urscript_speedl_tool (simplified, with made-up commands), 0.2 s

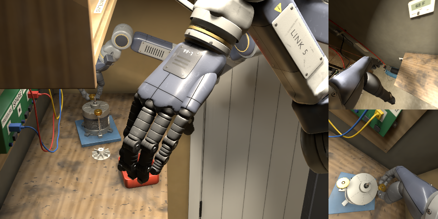R -245 703 1373, 1 100 0, -100 1 9, 17, tips 14 30 124, 24 60 125, 6 63 125, -10 41 58, -22 40 53. L -7 326 496, -7 100 6, 66 1 75, 96, tips 15 12 123, 21 -106 124, 4 -106 125, -13 -107 122, -28 -104 102. Base. Camera 1678, 0 48 88, 100 0 0

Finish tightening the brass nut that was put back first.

right: speedl(in_tool([0.000, 0.001, -0.005, -0.04, 0.03, 1.61]), a=5)
right: rq_move(251)
right: set_thumb([0.000, 0.000, 0.000])
right: set_index([0.000, 0.000, 0.000])
right: set_middle([0.000, -0.005, 0.000])
right: set_ring([0.000, 0.004, -0.007])
right: set_little([-0.001, 0.004, -0.006])
left: speedl(in_tool([-0.002, -0.001, 0.000, 0.00, 0.00, 0.00]), a=5)
left: rq_move(0)
left: set_thumb([0.000, 0.000, 0.000])
left: set_index([0.000, 0.000, 0.000])
left: set_middle([0.000, 0.000, 0.000])
left: set_ring([0.000, 0.000, 0.000])
left: set_little([0.000, 0.000, 0.000])
set_base([0.000, 0.000, 0.00])
